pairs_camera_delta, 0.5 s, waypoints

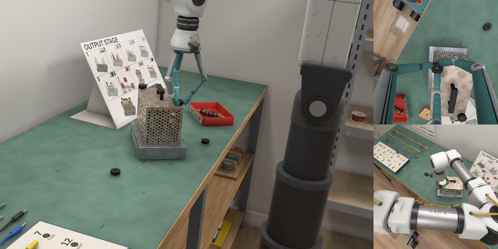R -17 -67 1249, -9 93 36, -97 -17 19, 19, tips 0 -13 197, 16 5 198, -13 11 198. Base. Camera 560, 9 -93 -36

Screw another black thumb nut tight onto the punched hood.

position x=-1 y=+0 z=+0 rotation rx=-6.4 ry=+64.8 rz=+25.3 grip=-15 thumb thumb_x=+0 thumb_y=+14 thumb_z=-5 index index_x=-28 index_y=-5 index_z=-10 middle middle_x=+18 middle_y=-17 middle_z=-9
